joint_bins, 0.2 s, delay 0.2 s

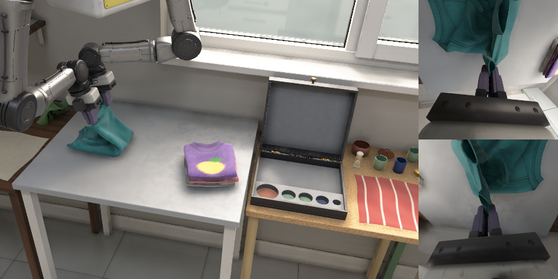R joints -13 15 -35 105 11 -99 -73, 201 -127 142, -25 -4 -97, 91 35 -25, 7. L joints 4 16 -70 100 24 -84 0, 157 -14 142, -21 -13 -97, -91 -34 25, 5. Torso joints 728. Base. Camera -790 835 895, 42 -72 -56, -85 -53 4

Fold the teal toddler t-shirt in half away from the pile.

141 120 127 105 131 125 126 20 133 126 133 112 144 134 115 18 128 128 128 128
